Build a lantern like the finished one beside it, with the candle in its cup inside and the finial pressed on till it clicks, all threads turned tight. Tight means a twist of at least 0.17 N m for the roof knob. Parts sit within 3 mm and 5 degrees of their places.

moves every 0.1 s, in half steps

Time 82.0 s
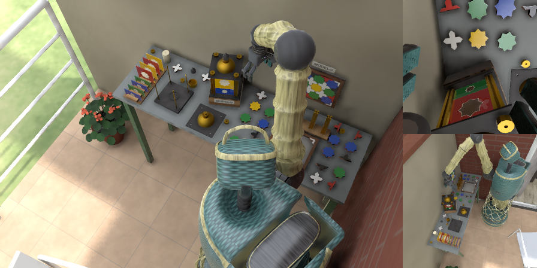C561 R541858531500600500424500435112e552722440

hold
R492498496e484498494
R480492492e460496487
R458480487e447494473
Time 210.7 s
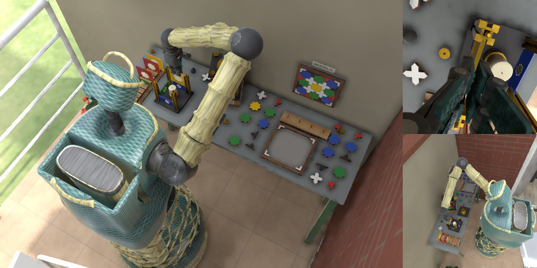C561 R446882555501600501447501415003e523763485

hold
R500502500500500500510
R500502500500500500508
hold
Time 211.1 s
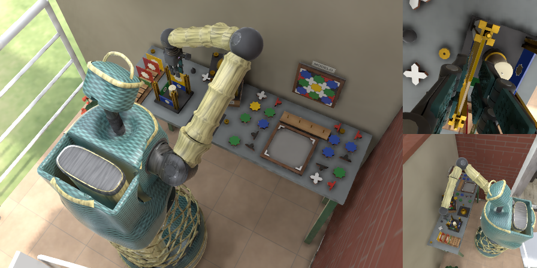C561 R447882555501600501447501415014e523763485

hold
R497500500
R498486501
R498472501
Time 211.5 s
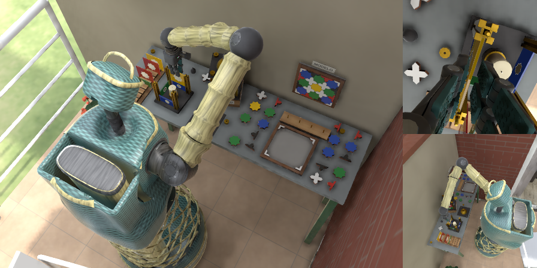C561 R446879555501600500447501415014e522762484

R495460507e505492486
R487456515e496494495
R469472535e478500520
R451494554
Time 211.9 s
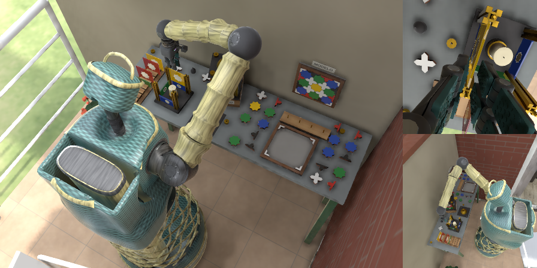C561 R442872560501600501447501415014e521761484

R437506569500498500500
R432508579e439524568
R429510578500498500500e439532571
R429510578
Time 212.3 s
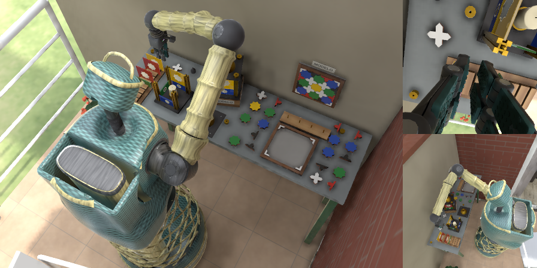C561 R427873577501600500448500414014e508766499

R431512577501498502500
R435518573501496502500
R450534557e453540550
R467550539e468540540
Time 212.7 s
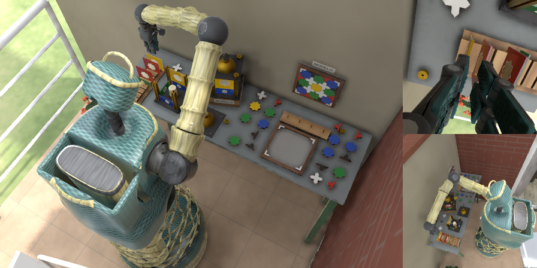C561 R415878591501600499450500413014e494774511

R485552520e483530526
R495540507e494518515
R500522500
hold
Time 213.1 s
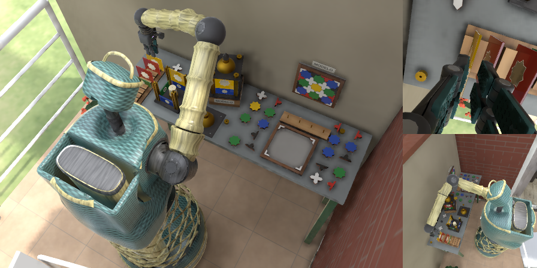C561 R413885592500600500450500413014e491778515

hold
hold
R500512500
R500524500
R499532498
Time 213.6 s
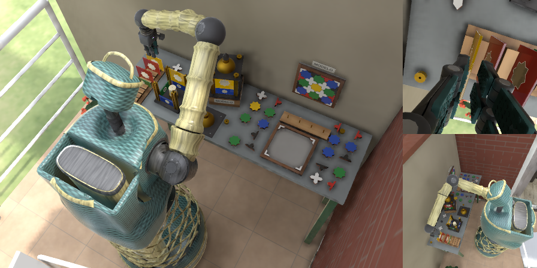C561 R413888592500600500450500413014e491779516

R500534500
R500532500
R500526500
R499514498
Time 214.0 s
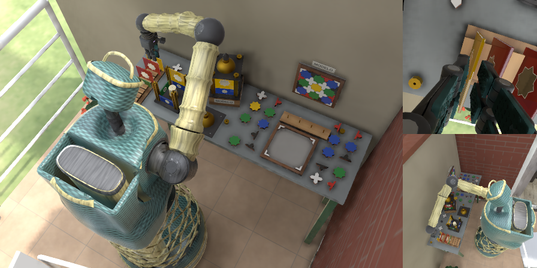C561 R414894593500600500450500413014e490782518

hold
hold
R500502500500500500486
hold
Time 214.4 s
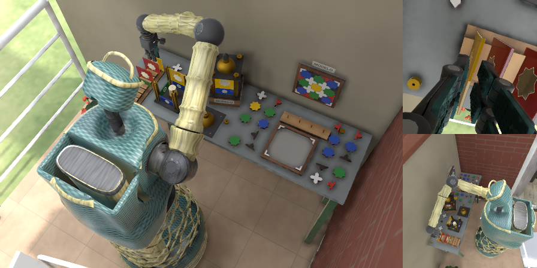C561 R413894592500600500450500413013e490782518

hold
hold
hold
hold
R500488500e505498496
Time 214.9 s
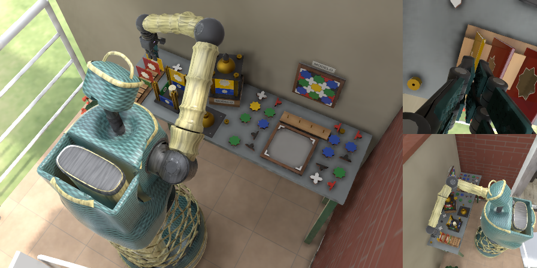C561 R413894592500600500450500413003e490782518

R500470500e508490491
R500446500e508478484
R500428500e506468478
R500412500e505464474
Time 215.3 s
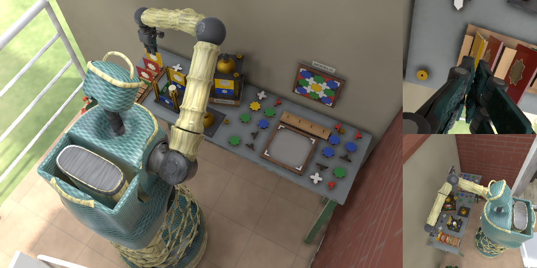C561 R413881592500600500450500413003e492778515

R500402497e507460469
R503402485e511456466
R508406471e518452458
R515424448500502500500e529450449
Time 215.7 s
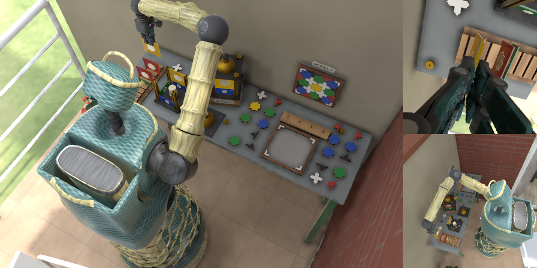C561 R415860588500600501450501414003e494768507

R522444427e538452442
R527466411
R529482404497502500500
R531492400
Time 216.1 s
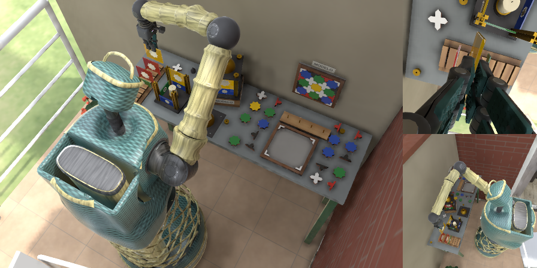C561 R420853569500600501448501414003e503757493

R531494400497502500500e549472436
R531494400e551476435
R531494400498502501500e547476433
R529494401e544476430
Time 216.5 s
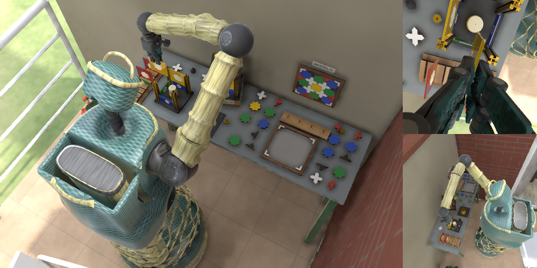C561 R427851547500600501447501415003e513751478

R527496405497502500500e540480434
R522506422e532488450
R517516446499502498500e522496470
R509528473e511502491
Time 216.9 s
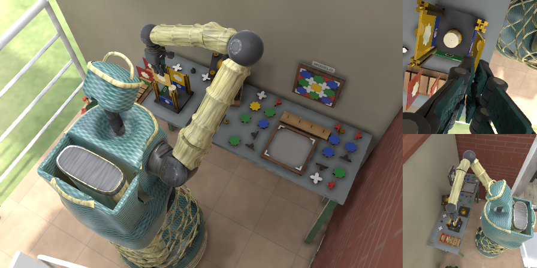C561 R432853532501600501446501416003e520748467

R503532490
R500522497498500501500
R499510498
hold
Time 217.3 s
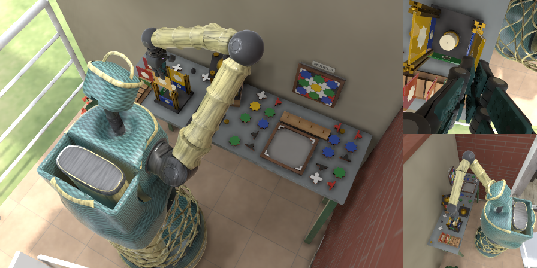C561 R432856532500600500446500416003e521749468

hold
hold
hold
R500508500
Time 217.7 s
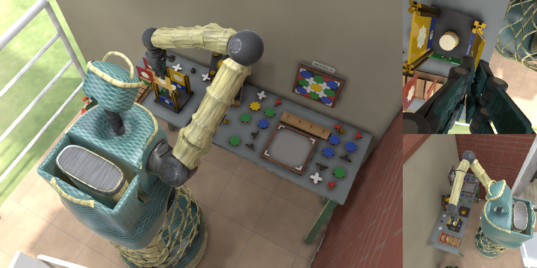C561 R432856532500600500446500416003e521749468

R500516500
R498520501
R498518501
R500512500
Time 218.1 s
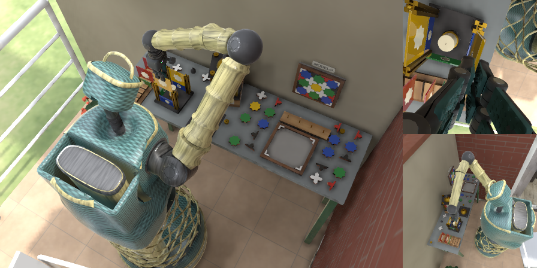C561 R432860532500600500446500416003e520749470

hold
hold
hold
R498518501
R498536501500502497500
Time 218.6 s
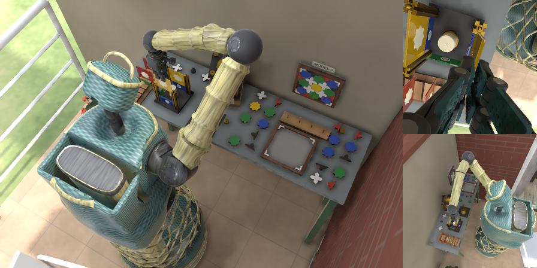C561 R432861532500600500446500416003e520750470

R499560498e488512530
R499574498
R500574500
R500560500
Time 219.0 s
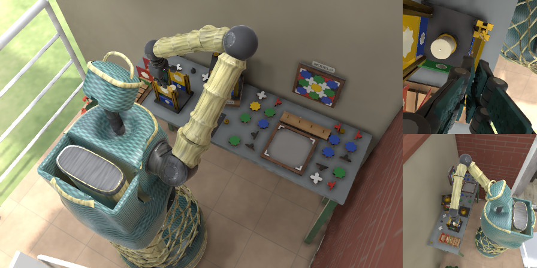C561 R432874532501600500446501416003e516753478

R499542498
R499526498
R500514500
hold
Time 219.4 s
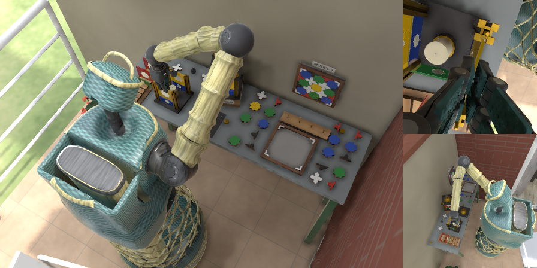C561 R432882532501600500446501416003e514754481

hold
hold
R500502500500500500510
R500502500500500500508
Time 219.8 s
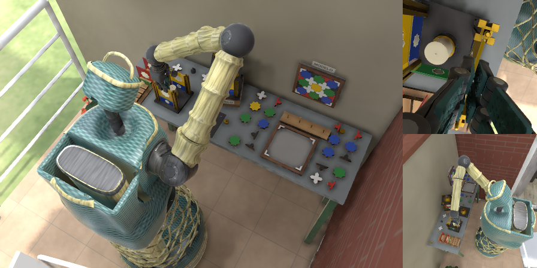C561 R432882532501600500446501416009e514754481

hold
hold
R499500498
R500486500e508500494
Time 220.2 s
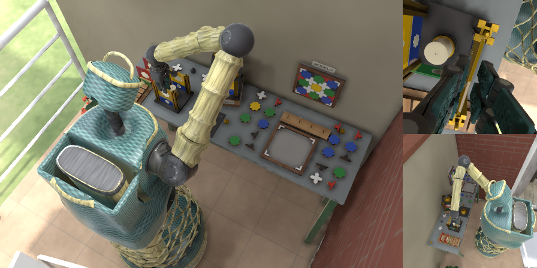C561 R432881532501600500446501416014e514754481

R498472501e510496487
R495460507e506492485
R487458515e498492491
R471474538e482502516
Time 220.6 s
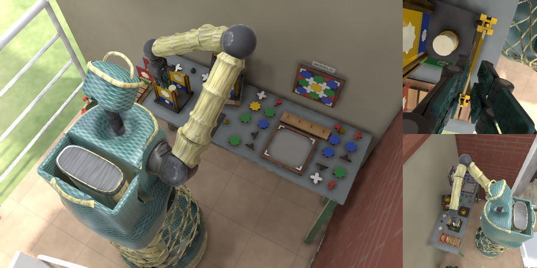C561 R430873534501600500446501416014e516752478

R459496558500498500500e463512544
R445508576500496500500e451520564
R440512582500496500500e445526569
R438514584e442530568
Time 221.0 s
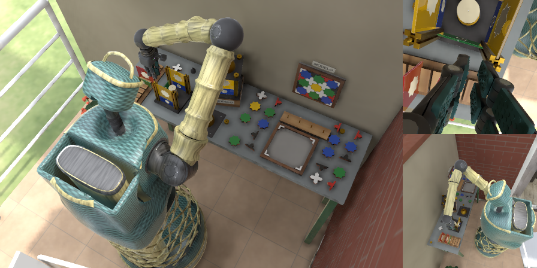C561 R418874550501600500447500415014e506756490

R437514585501498502500e441532564
R437512585501496502500e441534561
R440516580e443536557
R452530563e453536550
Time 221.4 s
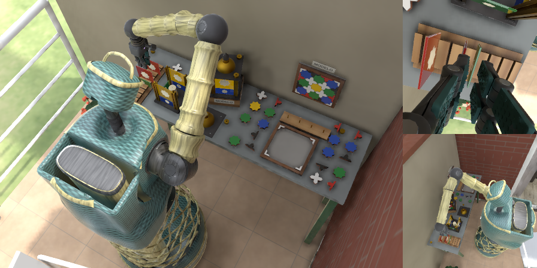C561 R405877568501600499449500414014e493764504

R468542543503498500500
R483544524
R495538509
R498522501
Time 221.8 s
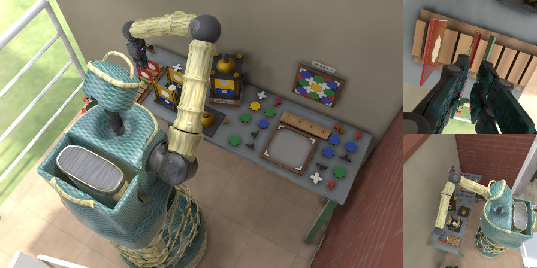C561 R402885572501600500450500414014e487770510

R502508499
hold
hold
R500512500
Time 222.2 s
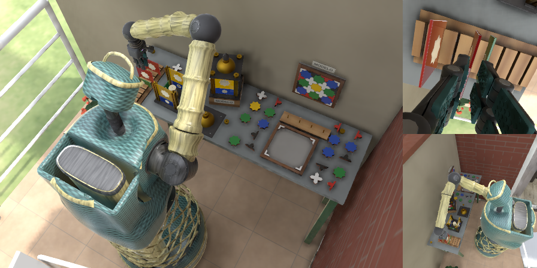C561 R402885572500600500450501414014e487770511

R500524500
R500534500
R498534501e498518514
R500530500
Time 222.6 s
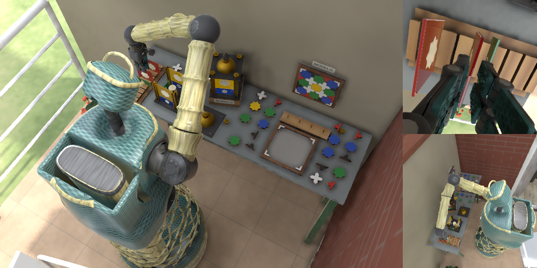C561 R402891572500600500450500414014e486772513

R500524500
R500516500
hold
hold
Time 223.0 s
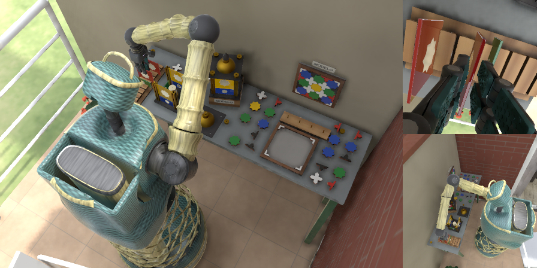C561 R402895572501600500450501414014e486774514

R499500498500500500486
hold
hold
hold
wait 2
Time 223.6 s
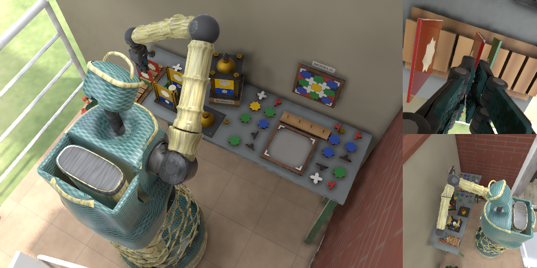C561 R402894572500600500450501414003e486774514

R500488500
R500470500
R502444499
R502424496e517472474
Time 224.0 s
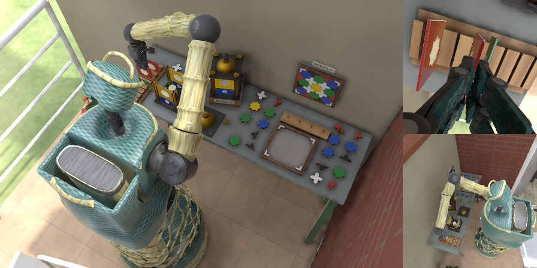C561 R402888572500600500450501414003e487770511

R510410490e529466465
R519410485500498500500e534464459
R522426480498480501500
R524446479497460500500
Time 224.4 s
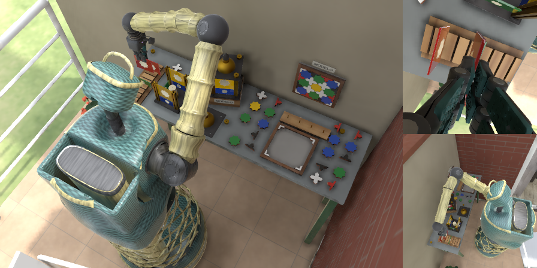C561 R406868569500600501459500409003e494764503

R524464482499444498500
R525470480500434500500e555518490
R529470475500432500500e561524490
R533470471500432500500e560524486
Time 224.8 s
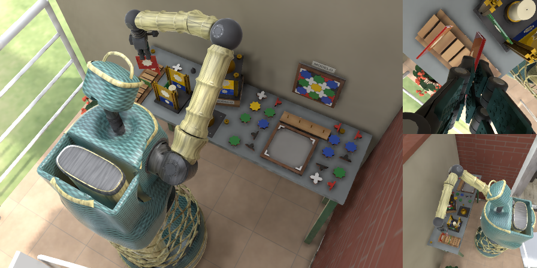C561 R412860564500600501506501400003e506766500

R537470469499430498500e562524482
R538472468499428498500
R540470466500428500500
R539472465497430500500e560526479
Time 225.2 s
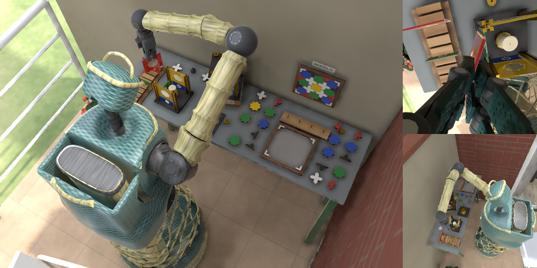C561 R419854558500600501550501414003e519771495

R533478471499432498500e550532486
R527488479499438498500e541530491
R520502484499456498500
R518512484500474500500
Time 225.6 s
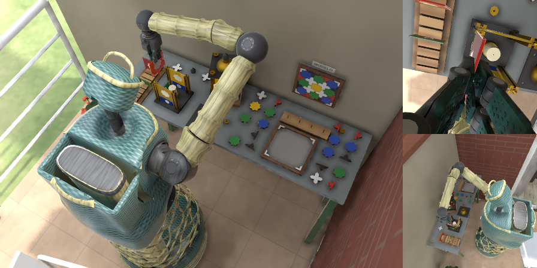C561 R426851552501600500584500445003e528777493

R511526489500488500500
R506532495
R500524500
hold
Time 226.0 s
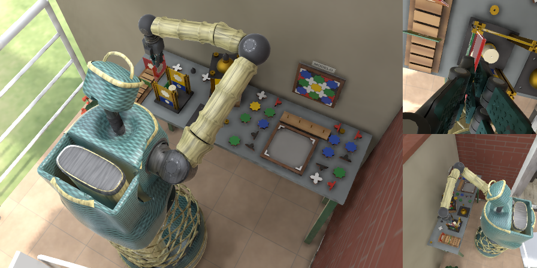C561 R427856551500600500585500448003e531779492

R499500498
hold
R500502500
R498510501
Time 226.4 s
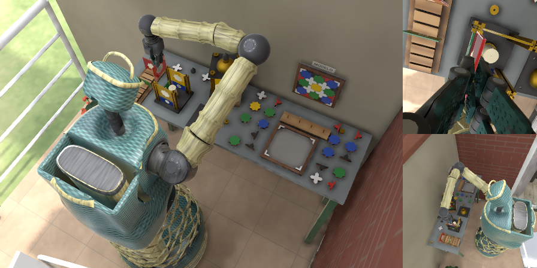C561 R427856551500600500585500448003e531779492

R498516501
R500520500e502514509
R500518500498500501500
R500512500
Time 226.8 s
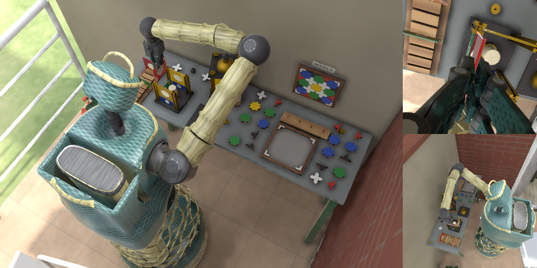C561 R427860551500600500585500448003e531781494

hold
hold
hold
hold
R499518498
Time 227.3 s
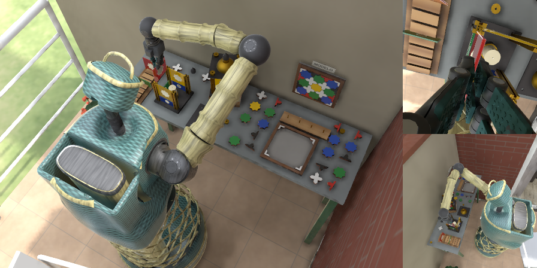C561 R427860551500600500585500448003e531782494

R499536498
R500560500e498522517
R500576500500500497500e498530524
R500574500e497530522
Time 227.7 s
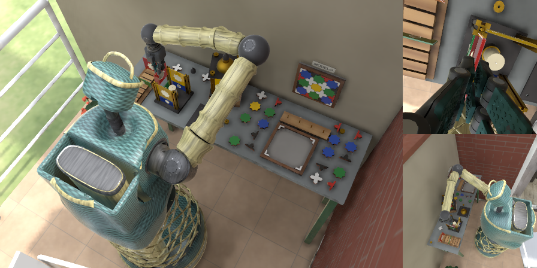C561 R427869551500600500585499448003e531786497

R500560500e498524517
R499542498
R500528500
R500514500
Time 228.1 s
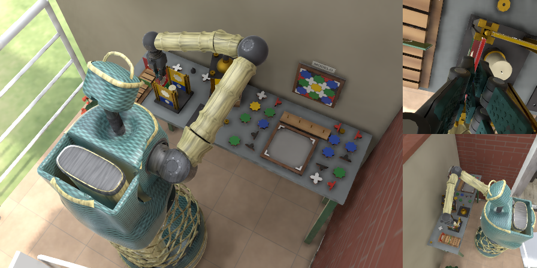C561 R427881551501600500585499447003e530790500

hold
hold
R499502498500500500510
R500502500500500500508
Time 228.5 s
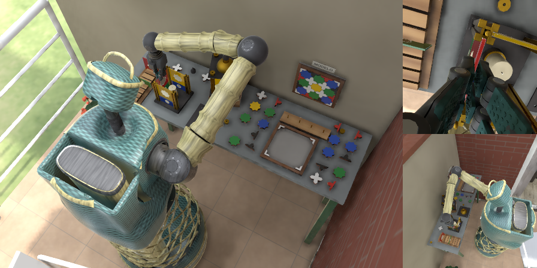C561 R427882551501600500585499447005e530790500

R500502500
hold
R500492500
R500476500
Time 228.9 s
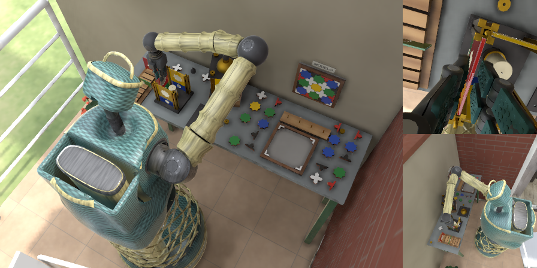C561 R427881551501600500585499447014e530790500

R494462502e497484492
R487454505e492484496
R482464509500514500500e483480501
R477484513500540500500e472474507
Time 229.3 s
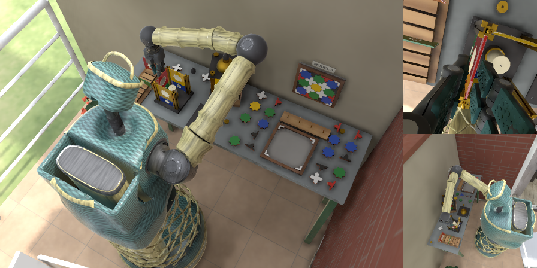C561 R425872552501600500583499444014e529785499

R471504515500560500500e460474514
R462518520500568500500e449474519
R454526523500570500500e441476526
R450526524500572500500e438476525
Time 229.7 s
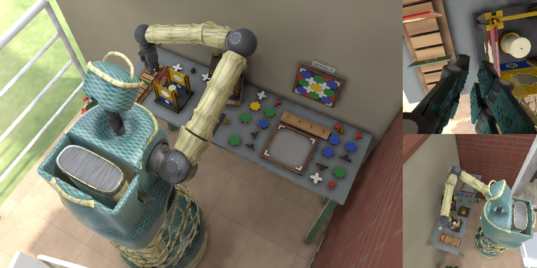C561 R417875556501600499548499412014e518780503

R451526525503574500500e436478525
R452524523503572500500e435478520
R458524520501570502500e438478518
R461526518501570502500e440478514
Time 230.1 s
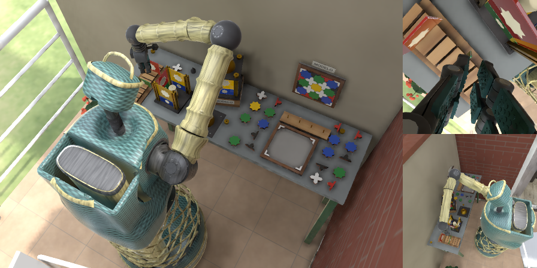C561 R407880561501600500495500400014e504775508

R468524517501568502500e445478510
R474526513500564500500e449482509
R476538511500548500500e454496516
R474558513e460518526
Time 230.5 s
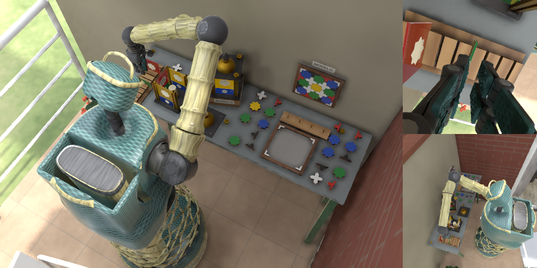C561 R401886564501600500452500412014e492772511

R477564510501504502500e469528529
R489556506e482524522
R497534500e491514512
R500516497e497506505
